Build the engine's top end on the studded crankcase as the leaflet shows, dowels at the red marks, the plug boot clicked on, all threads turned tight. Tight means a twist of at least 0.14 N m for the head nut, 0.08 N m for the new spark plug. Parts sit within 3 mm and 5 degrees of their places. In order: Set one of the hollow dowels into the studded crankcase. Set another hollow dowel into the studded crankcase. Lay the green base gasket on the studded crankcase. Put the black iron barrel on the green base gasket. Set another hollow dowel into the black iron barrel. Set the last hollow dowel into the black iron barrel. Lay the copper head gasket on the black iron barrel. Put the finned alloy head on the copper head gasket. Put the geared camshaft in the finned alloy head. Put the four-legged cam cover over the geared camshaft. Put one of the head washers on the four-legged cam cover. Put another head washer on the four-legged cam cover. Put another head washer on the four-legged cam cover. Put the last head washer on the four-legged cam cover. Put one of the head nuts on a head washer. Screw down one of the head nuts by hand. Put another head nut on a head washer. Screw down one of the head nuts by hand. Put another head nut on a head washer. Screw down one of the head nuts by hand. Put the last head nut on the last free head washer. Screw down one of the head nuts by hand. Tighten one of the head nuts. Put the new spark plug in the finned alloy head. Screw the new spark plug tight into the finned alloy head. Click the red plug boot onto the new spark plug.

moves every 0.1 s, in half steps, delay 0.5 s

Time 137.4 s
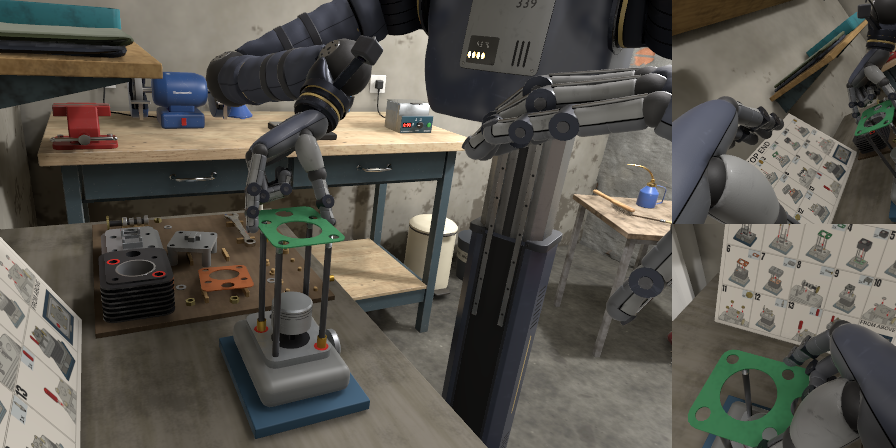C522 R492552392519586452408499461053t515500626i516592627m507543567r490541559l479540554e458525489 L536523323449576540560565453096t515512623i521394624m504394625r487393622l472396602e615520352

Rt500496499i500503499
Rt500494498i500507498m500500503r500500502l500500502
Rt500494498i500509497m500500505l500499504
Rt500494498i500510497m500500506
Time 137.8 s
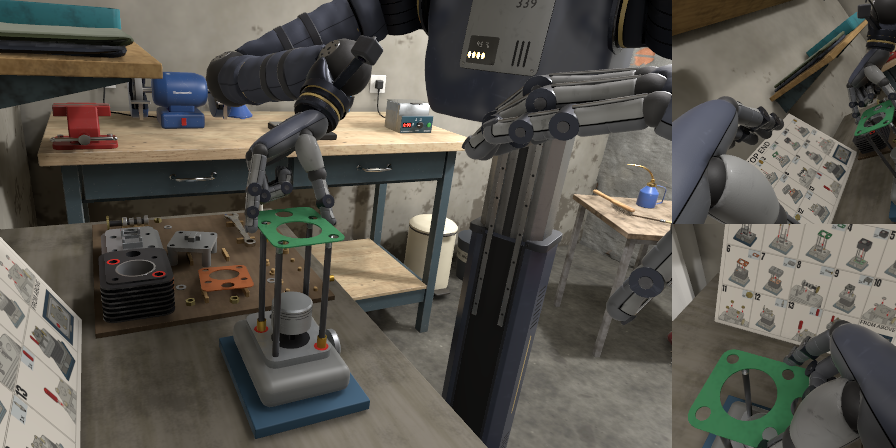C522 R492552392519586452408499461055t515499626i515593627m506543566r491541559l479540554e458525489 L536523323449576540560565453096t515512623i521394624m504394625r487393622l472396602e615520352

Rt500496499r499500502
Rl500500502
Rm500500501r500500502
Rr500500502
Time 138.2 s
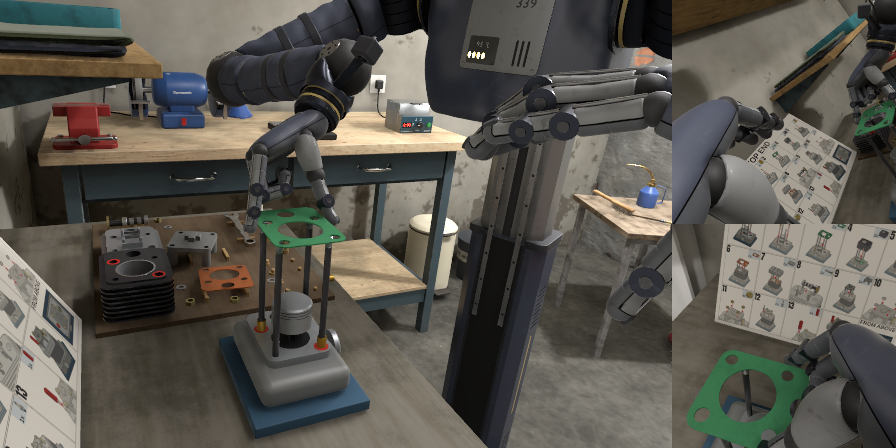C522 R492552392519586452408499461060t515494625i515595627m506543568r491541560l479540555e458525489 L536523323449576540560565453096t515512623i521394624m504394625r487393622l472396602e615520352

Ri500503499r500500502
Rr500500502l501500500
Ri500503499
hold
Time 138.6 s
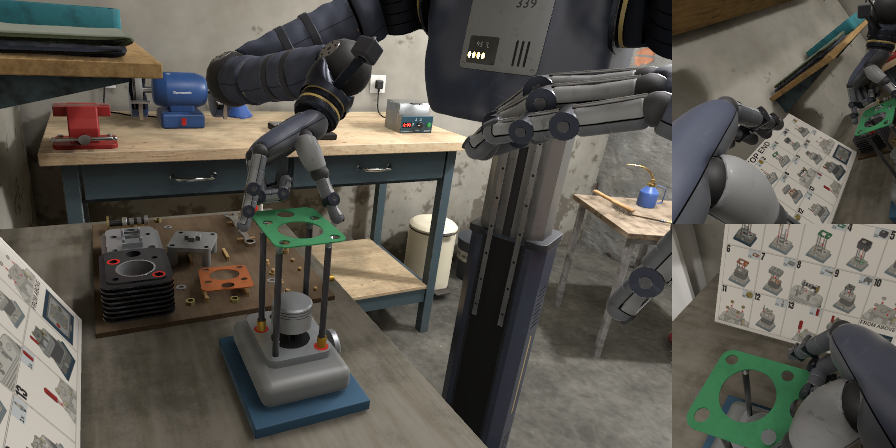C522 R492552392519586452408499461070t515488623i515602625m506543574r490541563l478539559e458525489 L536523323449576540560565453096t515512623i521394624m504394625r487393622l472396602e615520352

hold
hold
R501500503500498500500
R501500503500496500500
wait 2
